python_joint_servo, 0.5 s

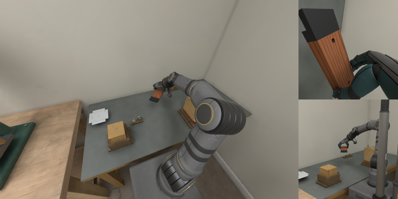R joints 81 19 65 103 14 29 -89, 537 -142 172, 37 -37 -85, 70 71 -1, 52, tips 13 8 105, 17 73 105, 3 73 105. Torso joints 474. Base. Camera 17 131 631, 68 -24 -69, -34 -94 0
arm.servo_j([1.410, 0.328, 1.139, 1.804, 0.243, 0.499, -1.556])
arm.gripper.move(0.052)
arm.move_thumb(0.013, 0.008, 0.105)
arm.move_index(0.017, 0.073, 0.105)
arm.move_middle(0.003, 0.073, 0.105)
torso.move(0.474)
base.move(0.000, 0.000, 0.000)

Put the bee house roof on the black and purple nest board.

arm.servo_j([1.890, 0.504, 1.394, 1.589, 0.298, 1.142, -2.089])
arm.gripper.move(0.037)
arm.move_thumb(0.015, 0.041, 0.097)
arm.move_index(0.017, 0.051, 0.102)
arm.move_middle(0.003, 0.060, 0.103)
